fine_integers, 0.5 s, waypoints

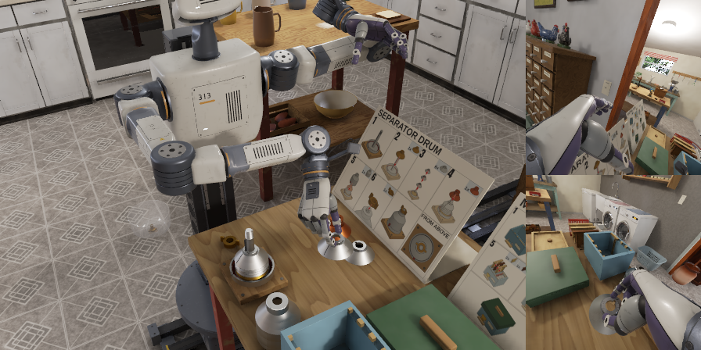R 608 73 154, 32 25 -91, 65 -76 1, 18, tips 14 23 124, 15 69 125, 7 44 65, -10 42 58, -22 41 53. L 390 330 463, 78 -35 -53, -53 -81 -24, 96, tips 15 12 123, 21 -106 124, 4 -106 125, -13 -107 122, -28 -104 102. Camera 1282 -403 913, -74 33 -58, 44 90 -5
60751,7346,15404,-27676,-10266,-5939,1829,1445,2316,12425,1469,6864,12534,657,4425,6523,-999,4209,5839,-2167,4108,5298,38987,32979,46345,25205,-9341,14943,9600,1505,1197,12309,2111,-10565,12424,398,-10619,12530,-1255,-10691,12154,-2815,-10437,10222

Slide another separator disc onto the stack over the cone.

54549,-2974,20404,-28640,-8254,-6063,397,1470,3104,12277,1676,5871,12339,653,4468,6402,-998,4310,5615,-2155,4175,5124,38965,33010,46272,25225,-9331,14930,9600,1502,1195,12310,2111,-10563,12425,398,-10616,12531,-1257,-10692,12153,-2816,-10435,10223
